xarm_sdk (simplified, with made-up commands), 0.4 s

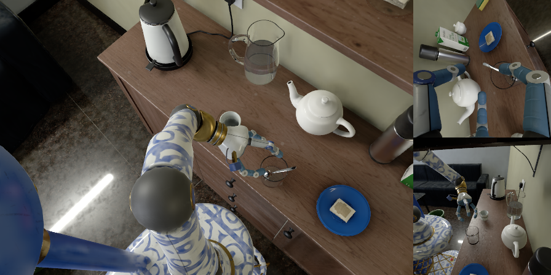R 383 55 183, 40 -73 -55, -26 48 -84, 66, tips 0 -41 143, 35 21 144, -36 20 144. Camera 108 -91 1022, 23 34 -91, 68 -72 -10
arm.set_servo_cartesian([382.8, 54.6, 182.9, -123.3, 0.3, -151.3])
arm.set_gripper_position(394)
arm.move_thumb(0.0, -40.9, 143.3)
arm.move_index(35.4, 20.6, 143.5)
arm.move_middle(-35.6, 20.3, 143.5)

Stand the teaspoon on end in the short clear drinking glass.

arm.set_servo_cartesian([369.7, 78.4, 203.4, -128.1, 0.0, -151.8])
arm.set_gripper_position(397)
arm.move_thumb(0.0, -41.1, 143.3)
arm.move_index(35.6, 20.9, 143.6)
arm.move_middle(-35.3, 20.8, 143.7)
